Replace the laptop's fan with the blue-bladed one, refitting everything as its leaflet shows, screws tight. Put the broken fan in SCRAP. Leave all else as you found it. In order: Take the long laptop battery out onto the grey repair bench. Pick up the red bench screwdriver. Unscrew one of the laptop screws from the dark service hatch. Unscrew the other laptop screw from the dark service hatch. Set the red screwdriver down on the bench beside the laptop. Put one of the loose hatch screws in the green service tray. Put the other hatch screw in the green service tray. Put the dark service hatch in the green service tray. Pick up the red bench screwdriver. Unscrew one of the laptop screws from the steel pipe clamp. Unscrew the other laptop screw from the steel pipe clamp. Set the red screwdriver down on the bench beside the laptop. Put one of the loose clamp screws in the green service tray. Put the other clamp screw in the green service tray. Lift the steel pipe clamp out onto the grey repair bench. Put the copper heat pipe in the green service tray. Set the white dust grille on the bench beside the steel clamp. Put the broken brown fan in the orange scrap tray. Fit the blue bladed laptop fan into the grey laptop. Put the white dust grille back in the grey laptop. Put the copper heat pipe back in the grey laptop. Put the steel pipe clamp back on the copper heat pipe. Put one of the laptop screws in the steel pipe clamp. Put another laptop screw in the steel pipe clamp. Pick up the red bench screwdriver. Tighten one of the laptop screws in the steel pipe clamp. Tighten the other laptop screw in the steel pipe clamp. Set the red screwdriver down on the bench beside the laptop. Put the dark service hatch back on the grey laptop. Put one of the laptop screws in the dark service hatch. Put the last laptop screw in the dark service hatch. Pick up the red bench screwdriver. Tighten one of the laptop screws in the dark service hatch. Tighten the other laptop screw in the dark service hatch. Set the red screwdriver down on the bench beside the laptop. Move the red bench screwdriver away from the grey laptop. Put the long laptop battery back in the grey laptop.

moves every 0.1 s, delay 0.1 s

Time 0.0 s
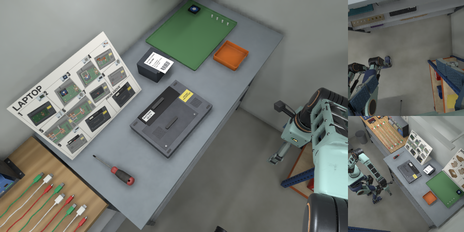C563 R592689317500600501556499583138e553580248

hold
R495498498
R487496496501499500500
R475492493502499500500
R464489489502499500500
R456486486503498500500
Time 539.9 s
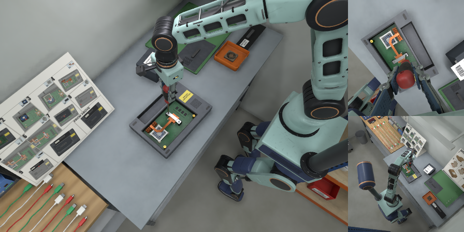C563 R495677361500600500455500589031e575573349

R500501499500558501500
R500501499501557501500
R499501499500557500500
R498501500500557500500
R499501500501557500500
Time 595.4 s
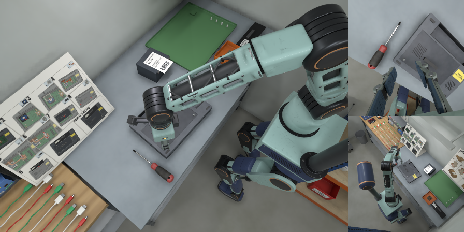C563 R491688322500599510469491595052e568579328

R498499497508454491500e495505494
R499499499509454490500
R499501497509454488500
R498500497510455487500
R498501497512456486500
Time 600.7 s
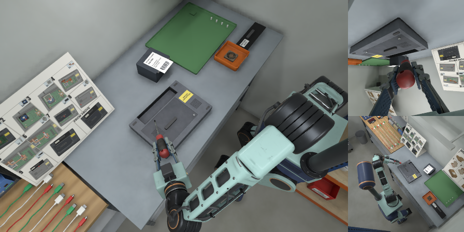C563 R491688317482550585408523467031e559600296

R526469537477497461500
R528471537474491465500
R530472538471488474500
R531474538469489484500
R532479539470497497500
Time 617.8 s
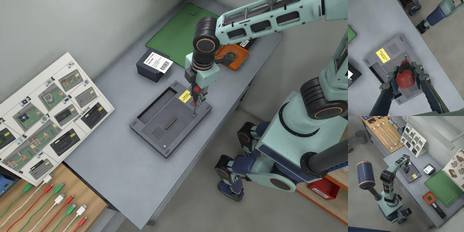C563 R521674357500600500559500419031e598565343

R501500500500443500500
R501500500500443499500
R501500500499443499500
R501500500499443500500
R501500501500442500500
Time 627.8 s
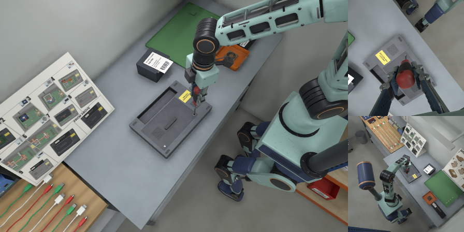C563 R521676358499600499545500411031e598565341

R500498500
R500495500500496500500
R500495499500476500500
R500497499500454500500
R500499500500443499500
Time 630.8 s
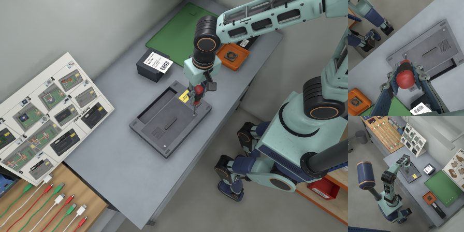C563 R521674358500600500413500450031e599565345

R500503500
R500506500500505500500
R500505500500524499500
R500503500500544500500
R501502500500554500500
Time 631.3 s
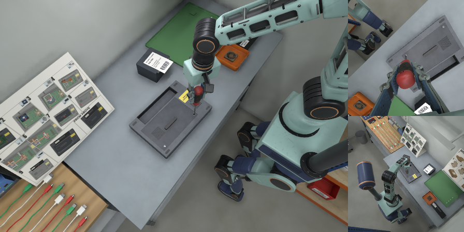C563 R521676358500600500407500464031e598565345

R502502500500557500500
R501502500500558500500e500500495
R501502499500558500500
R501502498500558500500
R501502499500558500500
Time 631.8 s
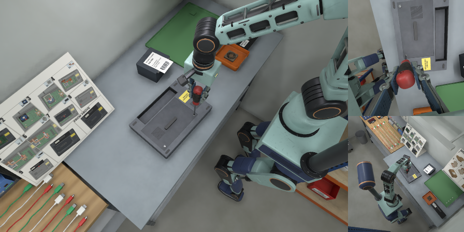C563 R521676358500600500422500563031e598565344

R501502499500558500500
R500502498500558500500
R500502498500557500500
R500502499500558500500
R499502499500559500500
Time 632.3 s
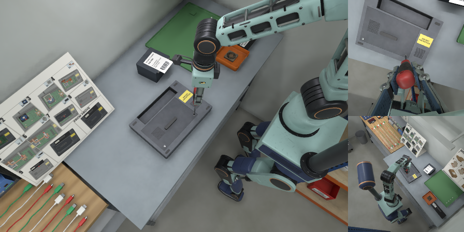C563 R522676358500600500518500598031e598565343

R499502499500559500500
R499502499500559500500
R499502499500556500500
R500502499500542500500
R500502500500529500500
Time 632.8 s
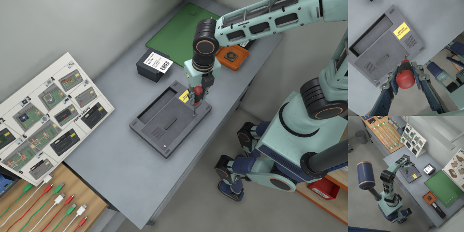C563 R521676357501600500595500532031e597565342

R500502500500522500500
R500500500500497500500
hold
hold
hold
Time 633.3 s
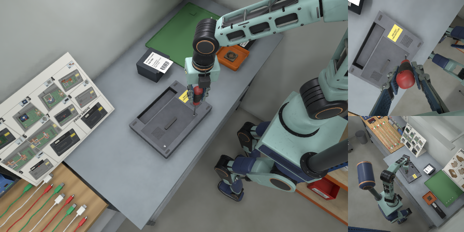C563 R521676357500600500599500514031e598565342

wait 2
R500498500
R500496500
R500495500
R500496500
hold
R500499500
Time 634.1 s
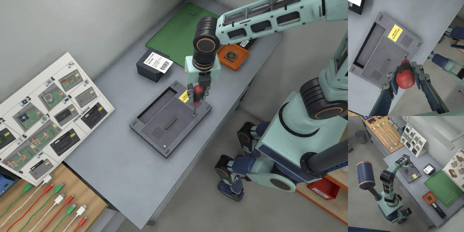C563 R521674357500600500599500514031e598565342

hold
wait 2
R500500499500496500500
R498498497500477500500
R496495495500456500500
R493495492500446500500
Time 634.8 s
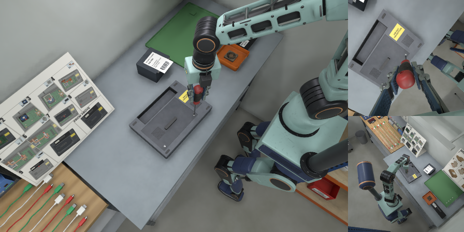C563 R521673357500600500596500528031e599565342

R490496488500444500500
R486497484500444500500
R483498481500443500500
R480499479499444500500
R478499477499443500500
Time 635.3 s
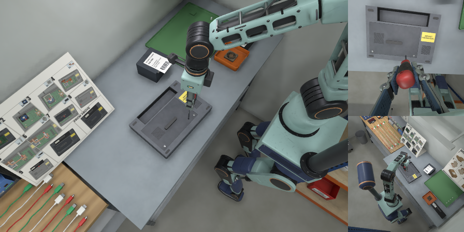C563 R515671349500600501524499597031e595566342

R477499476500444500500
R477499475500443500500
R477500475499444500500
R477500476499443500500
R478501478499444500500
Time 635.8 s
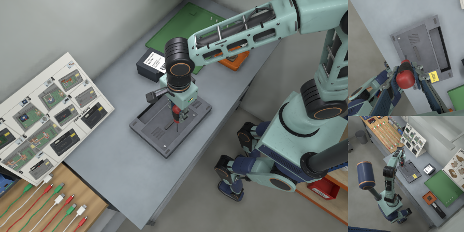C563 R502671336501600500426500567031e584569341

R480501479499444500500e482508498
R483502481499444501500
R486502484500444501500
R490503490500444501500
R493504493499447500500
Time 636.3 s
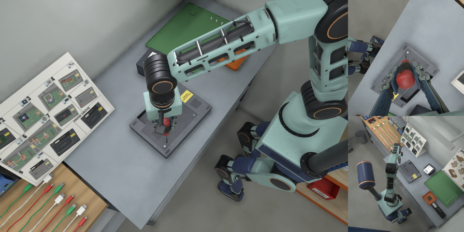C563 R492672325500600501405500469031e574574342

R496503496499467500500
R499501499500488500500
R501500500500498500500
hold
hold
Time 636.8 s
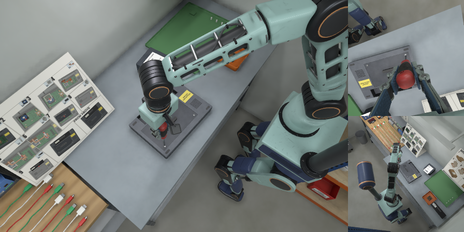C563 R490673323500600500433500426031e571575344

R500503500
R500507500500504500500
R501506500500524500500
R501502500500545501500
R501502500500555501500
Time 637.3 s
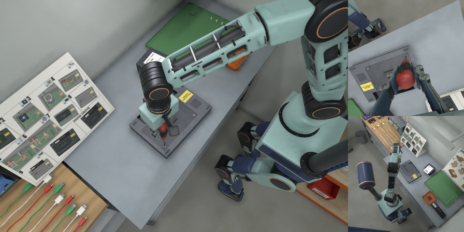C563 R490675324500600500422500437031e571576343

R501502500500558500500
R501502499500559500500
R501501499500559500500
R501501499500558500500
R501501499500557500500
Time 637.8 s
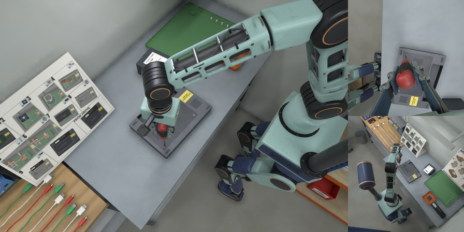C563 R491675324500600500407500538031e572575338

R501501499500557500500e502500487
R500501499500558500500
R500501498500557500500
R500501498500558500500
R500501499500558500500
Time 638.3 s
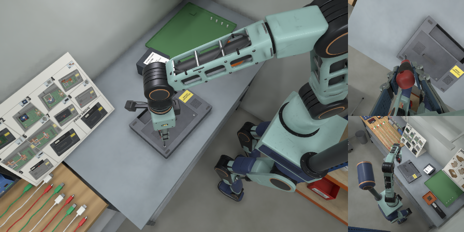C563 R491675323500600500489500599031e573575333

R500501499500558500500
R499501499500558500500
R499501499501558500500
R499501499501557500500
R499501500501557500500
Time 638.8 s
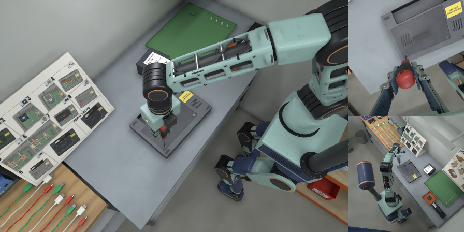C563 R491675323500600500583500556031e573575328

R499501500500557500500e501502486
R499501500500557500500
R500501500501558500500
R500501500501554500500
R500501500500533500500
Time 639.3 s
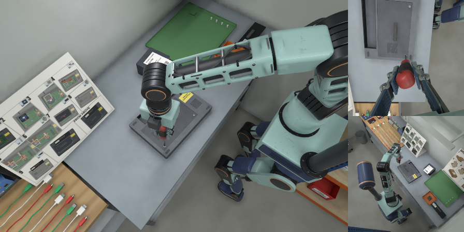C563 R491675323500600500588500453031e574576321

R500501500500512499500
hold
hold
R500497500
R499494499500496500500
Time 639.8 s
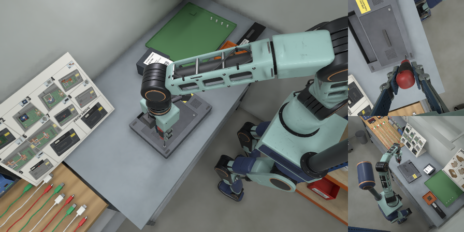C563 R491675323500600500570500429031e574577319

R500494499500476500500
R500498500500454500500
R501499500500444500500
R501499500499443500500
R502500500499444499500
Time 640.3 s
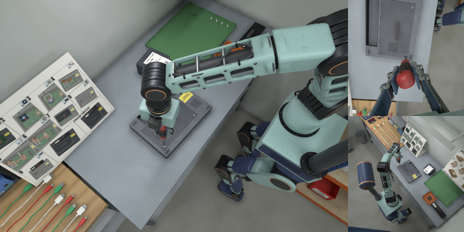C563 R491674322500600500598500479031e574576323

R501500500500442499500
R501499501500442500500
R501499501499443500500
R501500501499443500500
R500500501500443500500e500500506
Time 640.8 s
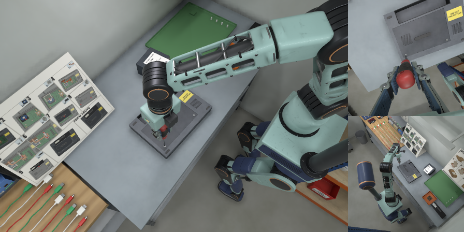C563 R491673323500600500565500576031e574575329

R500500502500442500500
R500500501500443500500
R500500502500442500500
R500499501500443500500
R499499501500443499500
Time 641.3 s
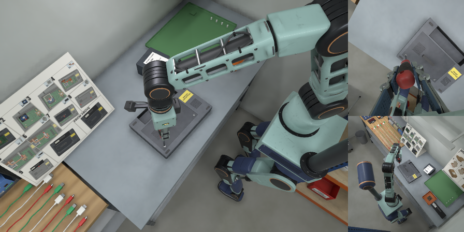C563 R491674323500600500464500593031e574574334

R499500501500442499500
R498501501499442500500
R498500500499443500500
R499499500500443500500
R499500500500442500500e498501506
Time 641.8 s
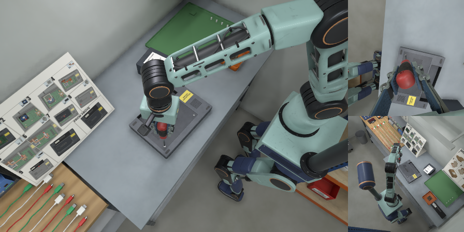C563 R491674324500600500401500512031e572575339

R499500499499442500500
R499500499500447500500
R499503500500466500500
R500506500500492500500
R501505500500522500500
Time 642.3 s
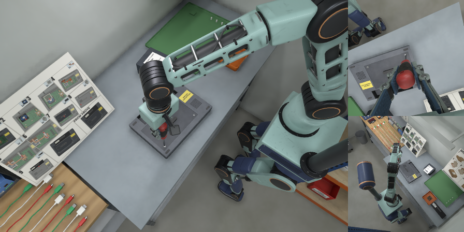C563 R490674324500600500431500427031e571576343

R501502500500546500500
R501501500500556500500
R501501500500558500500
R501501499500557500500
R501501499500558500500
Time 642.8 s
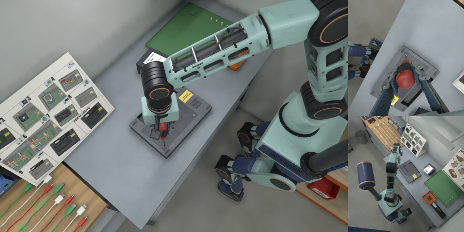C563 R491675324500600500400500495031e572575340

R501501499500557500500
R501501499500558501500
R501501499500557501500e503499487
R500501499500557500500
R500501498500558500500
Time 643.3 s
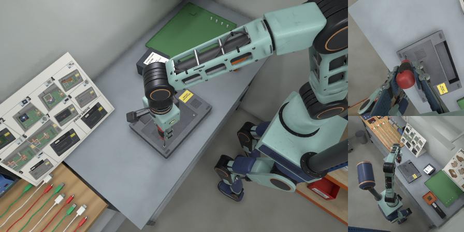C563 R492675323500600500448500586031e573575334

R500501498500558501500
R500501498500558501500
R499501499500559500500
R499501499500558500500
R499501499500557501500
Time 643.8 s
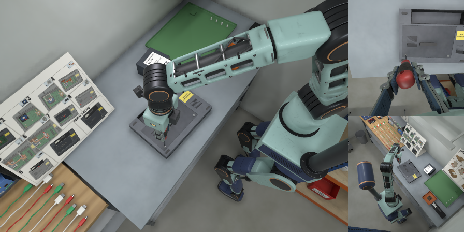C563 R491675323500600500552500585031e573575329

R499501499500557501500
R498501499500558500500
R498501500500558500500e500503486
R499501500500557501500
R499501500501557501500
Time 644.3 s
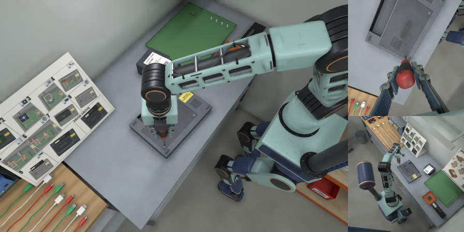C563 R491675323500600500600500493031e573576323

R499501500501553500500
R499501500500533500500
R500501500500512500500
R500501500500502500500
hold
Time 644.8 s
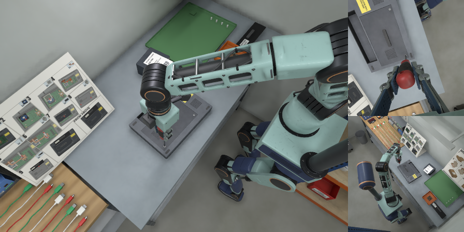C563 R490675323500600500570500429031e574577319

R500500500
R500497500
R500494500500496500500
R500495499500476500500
R501498499500454500500
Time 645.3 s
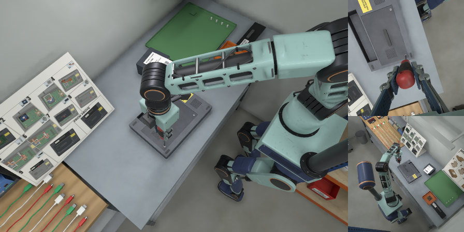C563 R490674322500600500575500434031e574577319

R501499500499444500500
R501499501499442500500
R501500501500443500500
R502500500500444500500
R501499500500443499500
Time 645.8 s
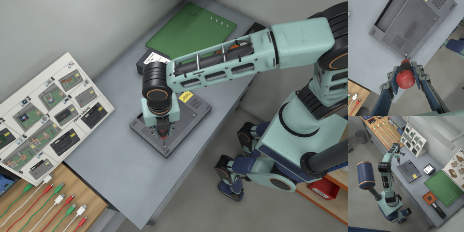C563 R491674322500600500595500532031e574575325

R501499501500443499500e499499507
R501500501499443500500
R501500501499443500500
R500500502500442500500
R499500502500443500500
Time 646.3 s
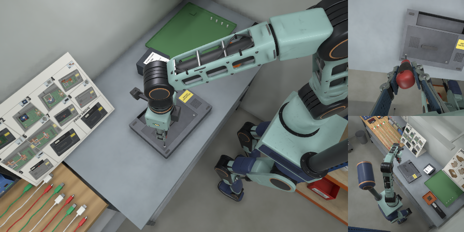C563 R492674323500600500517500599031e574574331

R500500501500443500500
R500499502500442500500
R499500501500443499500
R499500501500442499500
R499500501500443500500e499501506
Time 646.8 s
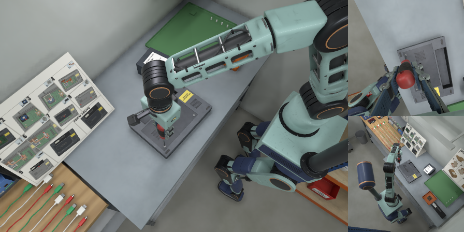C563 R491674324500600500421500561031e573574336

R499499500499443500500
R498499500499443500500
R498500500500443500500
R499500500500442500500
R499501499500446500500
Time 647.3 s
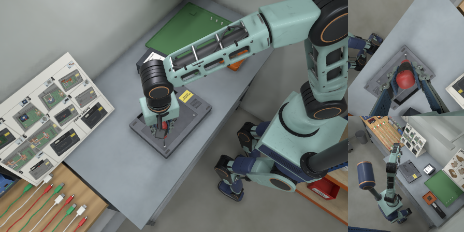C563 R490674324500600500409500459031e572575341

R499504499499466500500
R500506500499493500500
R501504500500523500500
R501502500500546500500
R501501500500555500500
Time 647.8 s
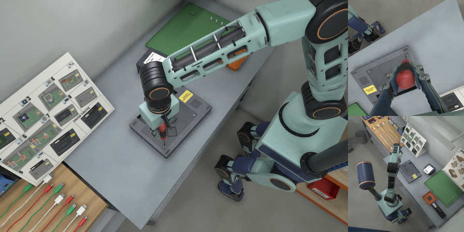C563 R490675324500600500417500445031e571576343

R501501500500557500500e503498487
R501501499500558500500
R501501499501557500500
R501501499500557500500
R501501499500558501500
